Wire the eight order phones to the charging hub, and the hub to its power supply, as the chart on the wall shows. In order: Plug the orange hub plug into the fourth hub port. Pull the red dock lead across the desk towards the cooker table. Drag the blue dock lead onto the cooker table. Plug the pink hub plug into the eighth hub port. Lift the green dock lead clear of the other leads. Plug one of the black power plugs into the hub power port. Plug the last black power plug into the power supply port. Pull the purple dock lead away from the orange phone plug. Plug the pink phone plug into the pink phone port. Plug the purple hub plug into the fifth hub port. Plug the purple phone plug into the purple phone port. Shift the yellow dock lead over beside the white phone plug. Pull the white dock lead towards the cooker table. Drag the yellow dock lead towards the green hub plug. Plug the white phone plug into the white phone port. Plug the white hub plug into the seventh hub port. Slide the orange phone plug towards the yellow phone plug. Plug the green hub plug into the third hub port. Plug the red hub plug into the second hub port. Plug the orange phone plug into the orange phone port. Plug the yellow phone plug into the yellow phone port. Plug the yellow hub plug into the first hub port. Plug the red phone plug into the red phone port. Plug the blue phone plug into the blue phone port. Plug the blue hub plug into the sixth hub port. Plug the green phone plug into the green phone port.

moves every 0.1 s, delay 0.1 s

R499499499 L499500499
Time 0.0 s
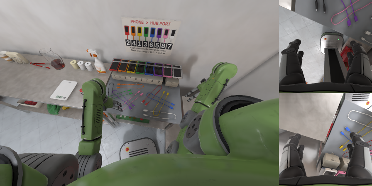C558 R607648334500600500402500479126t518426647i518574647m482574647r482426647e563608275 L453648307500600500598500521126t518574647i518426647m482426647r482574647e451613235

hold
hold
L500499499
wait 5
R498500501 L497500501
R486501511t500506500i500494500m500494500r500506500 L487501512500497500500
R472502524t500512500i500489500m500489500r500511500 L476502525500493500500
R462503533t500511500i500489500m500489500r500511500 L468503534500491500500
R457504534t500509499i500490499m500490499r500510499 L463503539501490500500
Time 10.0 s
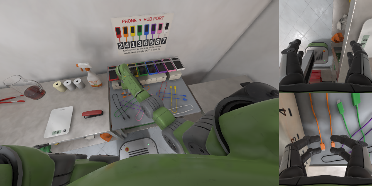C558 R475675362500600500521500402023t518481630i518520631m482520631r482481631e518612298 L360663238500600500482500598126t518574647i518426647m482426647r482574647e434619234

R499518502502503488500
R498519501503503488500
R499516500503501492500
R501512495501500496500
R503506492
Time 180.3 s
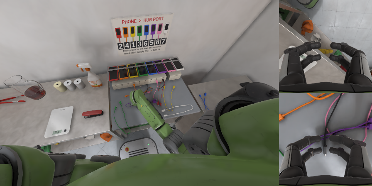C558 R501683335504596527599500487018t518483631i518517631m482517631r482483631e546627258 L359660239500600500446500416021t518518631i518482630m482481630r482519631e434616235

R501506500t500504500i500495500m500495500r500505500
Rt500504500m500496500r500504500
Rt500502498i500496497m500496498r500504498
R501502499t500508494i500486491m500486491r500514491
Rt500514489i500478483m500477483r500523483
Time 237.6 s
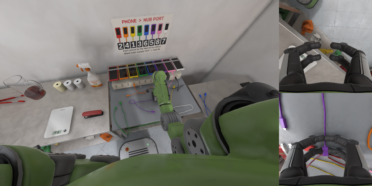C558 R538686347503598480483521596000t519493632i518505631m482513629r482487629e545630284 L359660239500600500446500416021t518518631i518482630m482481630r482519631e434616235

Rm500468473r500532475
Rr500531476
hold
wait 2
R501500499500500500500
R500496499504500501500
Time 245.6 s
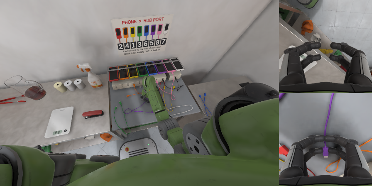C558 R518688348500600500415500553000t519493630i518504630m482513630r482486630e542633275 L359661239500600500446500416021t518518631i518482630m482481630r482519631e434617235

R500482499500499500500
R496476504500495500500
R492475510500488500500
R488480519500475500500
R484487526500463500500
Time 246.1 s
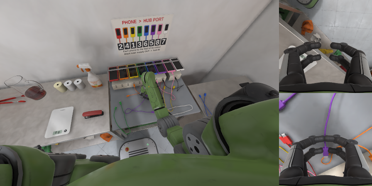C558 R516678351500600500409500541000t518493630i518504630m482513630r482486630e540629278 L359661239500600500446500416021t518518631i518482630m482481630r482519631e434617235

R483493529500458500500
R483497530500460500500
R486505529500473500500
R490511525501488501500
R496509515
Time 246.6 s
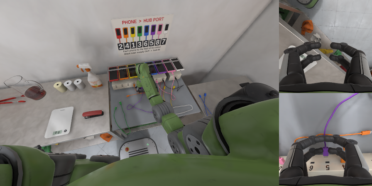C558 R507677366501600499402501480000t518493630i518503630m482513630r482486630e534622294 L359661239500600500446500416021t518518631i518482630m482481630r482519631e434617234

R500503505
hold
hold
hold
hold
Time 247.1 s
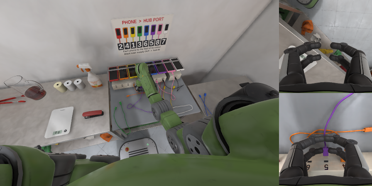C558 R506679369500600500402500479000t518493630i518503630m482513630r482486630e533621297 L359661239500600500446500416021t518518631i518482630m482481630r482519631e434617235

R501500501
R499500507
R498500513
R498500513
R498499510500500500500
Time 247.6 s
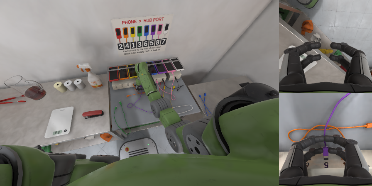C558 R505679373500600500402500479000t518493630i518503630m482513630r482486630e532620300 L359661239500600500446500416021t518518631i518482630m482481630r482519631e434617235

R499498508
R499497507
R499496509
R499496511
R499496511
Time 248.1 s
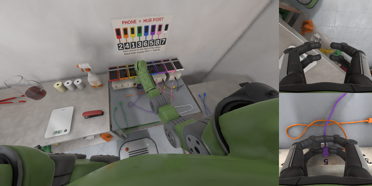C558 R504679377500600500402500480000t518493630i518503630m482513630r482486630e530618305 L359661239500600500446500416021t518518631i518482630m482481630r482519631e434617235

hold
hold
R501496502
R502496498t501523481i500469469m500467472r500533471
R501497498t500516486i500478479m500474480r500526480
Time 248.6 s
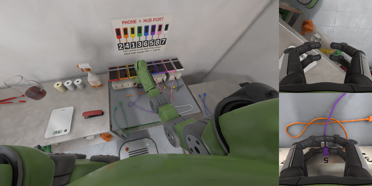C558 R505679377500600500402500480000t518493630i518503630m482514630r482487630e530617305 L359661239500600500446500416021t518518631i518482630m482481630r482519631e434617235

R501498498t500501495i500498494m500490493r500510493
Rt500489500i500514500m500504500r500496500
Rt500488500i500517501m500506500r500493500
Rt500489502i500517503m500507501r500493501
Rt500496501i500507502
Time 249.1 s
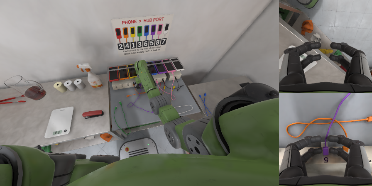C558 R505678376500600500402500479018t518482630i518516630m482517630r482482630e531618304 L359661238500600500446500416021t518518631i518482630m482481630r482519631e434617235

Ri500501500m500501500r500499500
Rt500501500i500499500
Rm500499500
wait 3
R501495497
R502491494
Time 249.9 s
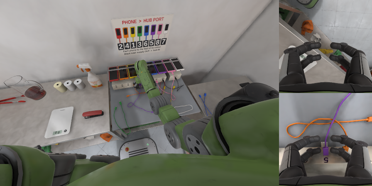C558 R505678376500600500402500479024t518481630i518520631m482519630r482480630e531618303 L359661238500600500446500416021t518518631i518482630m482481630r482519631e434617234

R504487485
R506487475500501500500
R509490465500508500500
R511496459499517500500t500502500i500498500m500498500r500503500
R512500457499529500500t500504498i500493497m500493497r500507497 L501499499
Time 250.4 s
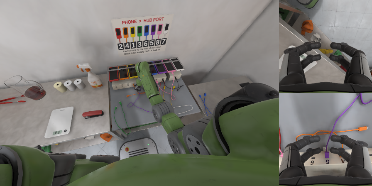C558 R508673364500600501401500488023t518481630i518520631m482519630r482480630e534621294 L359661238500600500446500416021t518518631i518482630m482481630r482519631e434617234

R512501459499538500500t500501500i500498500m500499500r500502500
R512501459499543500500t500504498i500492497m500493497r500507497
R512501459498544500500t500499501i500502501m500502501r500498501
R512501458498544500500
R512502458499543500500i500504502m500504502r500496502
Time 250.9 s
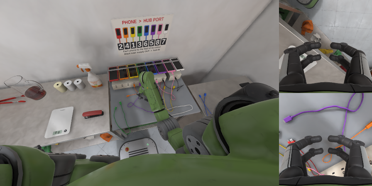C558 R514673342500600501417499556015t518484630i518515629m482515629r482485629e541629274 L359661239500600500446500416021t518518631i518482630m482481630r482519631e434617235

R513505457499544500500
R513508458499544500500
R512509461499541500500
R510509466499535500500
R506506479499521500500
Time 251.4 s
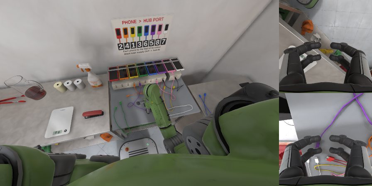C558 R520676321500600501480499598019t518482630i518517631m482517630r482482630e548636255 L359661239500600500446500416021t518518631i518482630m482481630r482519631e434617235

R503503492499508499500
hold
R500501500499500500500
R501502500499501501500
R508511501500511500500
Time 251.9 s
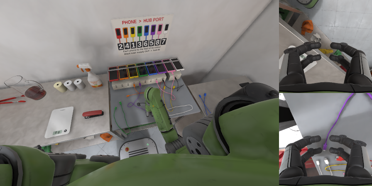C558 R521677318500600500494500600019t518482630i518517631m482517630r482482630e550637250 L359661239500600500446500416021t518518631i518482630m482481630r482519631e434617235

R513521502500520500500
R511524502500515500500
R507521501
R505513499501501500500
R505505499t500504500i500497500m500498500r500502500
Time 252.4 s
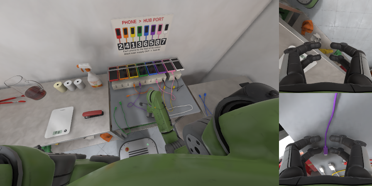C558 R525687319500600499513501599019t518482630i518517631m482517630r482482630e550641249 L359661239500600500446500416021t518518631i518482630m482481630r482519631e434617235

Rt500506500i500495500m500495500r500505500
hold
Rt500503500i500495500m500495500r500505500
Rt500503500i500495500m500495500r500505500
Ri500495500m500501500r500499500
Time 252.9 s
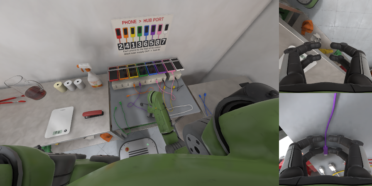C558 R526688319500600500514500599007t518488630i518511630m482513630r482487630e551641248 L359661239500600500446500416021t518518631i518482630m482481630r482519631e434617235

Rt500503500i500495500m500501500r500499500
Rt500503500i500495500
Rt500504500i500495500
Rt500504500i500495500
R501501499t500504500i500495500
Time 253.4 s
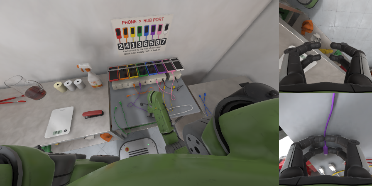C558 R526688319500600500514500599000t518492631i518506631m482514631r482486631e551641248 L359661239500600500446500416021t518518631i518482630m482481630r482519631e434617235

Rt500504496i500492495m500492496r500508496
Rt500514489i500478483m500478486r500522486
Rt500522480i500468469m500468474r500532474
Rt500524479i500467466m500467471r500533471
hold
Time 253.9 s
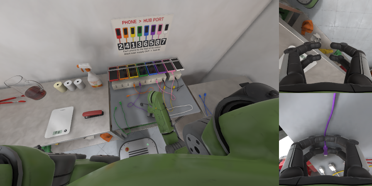C558 R526688318500600500514500599000t518493631i518505630m482511630r482488630e551641248 L359661239500600500446500416021t518518631i518482630m482481630r482519631e434617235

Ri500467467
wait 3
R501500500
R500491500
R498479501500499500500
R496471507500495500500
R494469515500490500500
R491471528500479500500
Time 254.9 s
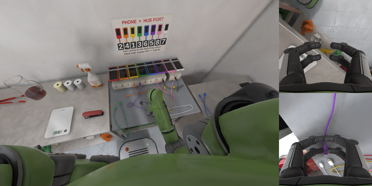C558 R525680320500600500511500599000t518493631i518505630m482511630r482488630e550639250 L359661239500600500446500416021t518518631i518482630m482481630r482519631e434617235

R488475538499469500500
R489476544500464500500
R493475545500462500500
R503474543500462500500
R514473539501463500500
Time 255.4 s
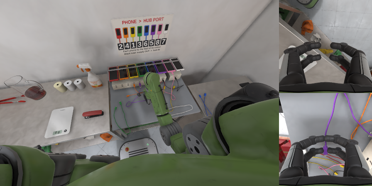C558 R519666339500600499457501590000t518493631i518504630m482511630r482488630e543629271 L359661239500600500446500416021t518518631i518482630m482481630r482519631e434617235

R526473534501464501500t501524478
R535475530501466501500r500534470
R539479529501467500500
R540482529501467500500t499524478m500467470
R542488529501467499500
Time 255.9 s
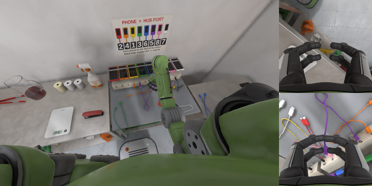C558 R533653358500600499411500546000t520493631i518503629m482511630r482488630e544614286 L359661239500600500446500416021t518518631i518482630m482481630r482519631e434617235

R543494528501467499500
R541500529501466500500
R537506530501468500500t501522480
R524514529501480499500i500468468
R510518526501493499500
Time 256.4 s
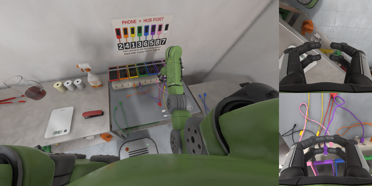C558 R554651374499600499401499486000t518495630i518503630m482511630r482488630e551606300 L359661239500600500446500416021t518518631i518482630m482481630r482519631e434617235

R502512516
R500504505502500500500
hold
hold
hold
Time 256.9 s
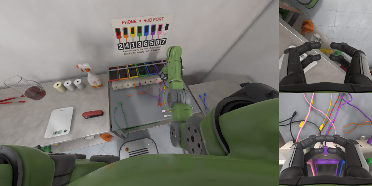C558 R557656382500600500402500479000t519494630i518503630m482511630r482488630e552606306 L359661238500600500446500416021t518518631i518482630m482481630r482519631e434617234

hold
R499501500
hold
R500500499
hold
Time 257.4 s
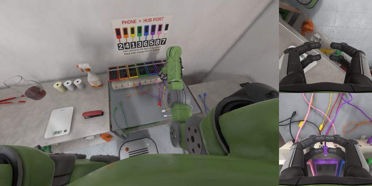C558 R557656382500600500402500479000t519494630i518503630m482511630r482488630e552607306 L359661238500600500446500416021t518518631i518482630m482481630r482519631e434617234

hold
R499500505
R497500511
R497499512
R498499509
R499499506
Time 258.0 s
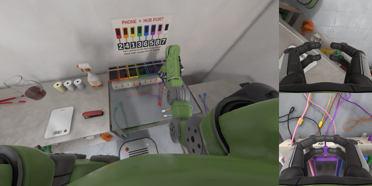C558 R556657386500600500402500479000t519494630i518503630m482511630r482488630e551605309 L359661238500600500446500416021t518518631i518482630m482481630r482519631e434617234

R499499504
R500498505
hold
hold
R500498500
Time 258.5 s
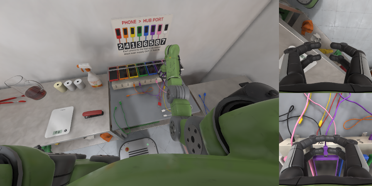C558 R555657388500600500402500479000t519494630i518503630m482512630r482488630e551605312 L359661239500600500446500416021t518518631i518482630m482481630r482519631e434617236

R501498496
R502499491
R503499489i500469468
R502498491t499518484i500472473m500470475r500531475
Rt499514487i500477479m500474480r500527480e499486499
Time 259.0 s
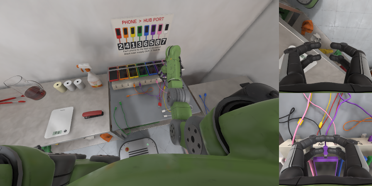C558 R556657384500600501402500479000t519494630i518503630m482512630r482488630e552606308 L359661238500600500446500416021t518518631i518482630m482481630r482519631e434617234

Rt499510490i500482484m500478485r500522485e499485501
Rt500507493i500488489m500483490r500517490
R501500500t500503497i500494495m500489494r500511494
Rt500498500i500501499m500495498r500505498e499491501
Rt500497501i500502501m500497499r500503499e500490500 Le500501500
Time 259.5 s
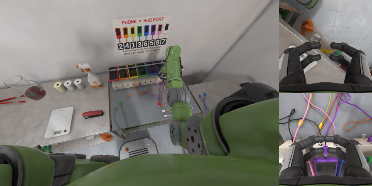C558 R556656384500600500402500479000t518492629i518504628m482511630r482488630e552606307 L359661238500600500446500416021t518518631i518482630m482481630r482519631e434617234

R500499501t500498500i500502501
R498499506r500504498
R498500510t500510494i500487491m500483489r500517489
R498499510t500519486i500475478m500472477r500529477
R499499506t500521482i500472471m500466469r500534469
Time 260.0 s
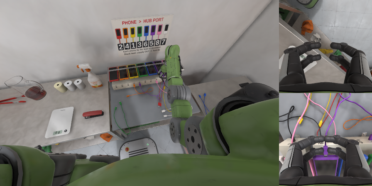C558 R556657387500600500402500479000t518492628i518503628m482512630r482488630e551603310 L359662238500600500446500416021t518518631i518482630m482481630r482519631e434618235

Rt500517486i500476477m500469474r500531474
Rt500513490i500480483m500473480r500527480
Rt500509493i500485488m500478485r500522485
Rt500504496i500490493m500483490r500517490
R499497503t500500499i500496497m500489494r500511494
